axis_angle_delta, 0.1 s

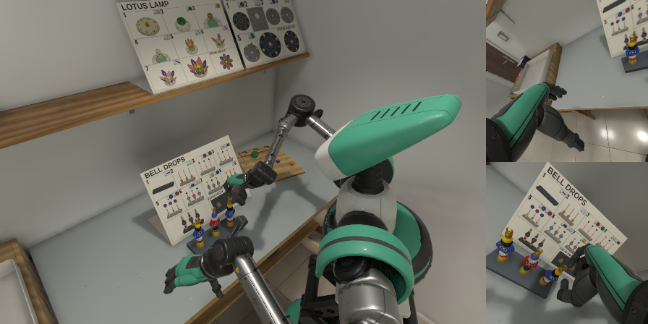R 462 -98 166, 10 -4 -99, 88 -47 11, 14, tips 18 27 107, 17 67 108, 7 43 74, -10 40 66, -21 40 59. L 415 299 232, -1 0 -100, -100 0 1, 96, tips 15 12 123, 21 -106 124, 4 -106 125, -13 -107 122, -28 -104 102. Base. Camera 180 654 883, 26 -78 -56, -95 -31 0

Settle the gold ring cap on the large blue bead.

right position: 0.2 0.1 0.1; rotation: 0.11 0.32 0.94 0.8; thumb: 0.0 0.0 0.0; index: 0.0 0.0 0.0; middle: 0.0 0.1 0.0; ring: 0.0 0.0 0.0; little: 0.0 0.0 0.0
left position: 0.0 0.0 0.0
